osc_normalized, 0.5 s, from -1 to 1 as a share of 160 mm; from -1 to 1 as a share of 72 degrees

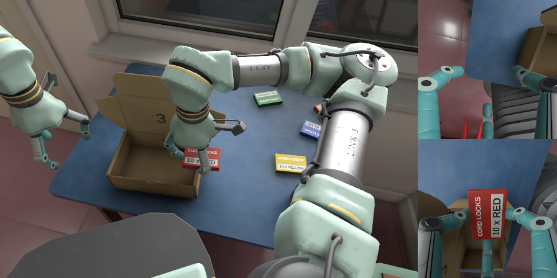R 371 -197 117, -1 -1 -100, -61 80 0, 56, tips 0 -37 146, 33 19 146, -28 17 146. L 473 89 135, 0 1 -100, 23 -97 -1, 88, tips 0 52 147, 45 -26 147, -45 -26 146. Base. Camera 65 -124 620, 55 -19 -81, -29 -96 2

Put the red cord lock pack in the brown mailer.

[0.237, 0.423, -0.367, 0.003, -0.002, -0.014, 0.42, 0.000, 0.000, 0.000, 0.000, 0.000, 0.000, -0.007, -0.005, 0.003, 0.000, 0.007, 0.000, 0.000, 0.000, 0.000, -0.24, 0.000, 0.000, 0.000, 0.000, 0.000, 0.000, 0.000, 0.000, 0.000, 0.000, 0.000, 0.000]
